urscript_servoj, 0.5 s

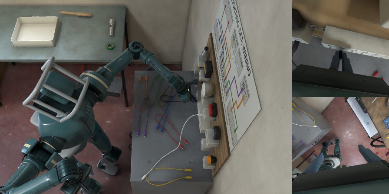R joints 160 49 -118 100 -42 110 -131, 321 -253 1340, 0 0 -100, 0 -100 0, 110. L joints 77 82 -83 101 60 -61 54, 508 505 1017, 52 24 -82, 44 -90 1, 11. Torso joints 453. Base. Camera 671 -365 2421, -26 46 -85, 88 47 -1
servoj([2.8004, 0.8544, -2.0601, 1.7540, -0.7362, 1.9276, -2.2862]) # right
rq_move(0) # right
servoj([1.3525, 1.4274, -1.4571, 1.7567, 1.0504, -1.0637, 0.9354]) # left
rq_move(230) # left
set_torso([0.453])
set_base([0.000, 0.000, 0.0000])

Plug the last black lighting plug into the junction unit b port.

servoj([2.7960, 0.8486, -2.0605, 1.7498, -0.7365, 1.9251, -2.2873]) # right
servoj([1.3489, 1.4017, -1.4542, 1.7055, 1.0493, -1.0472, 0.9166]) # left
rq_move(255) # left
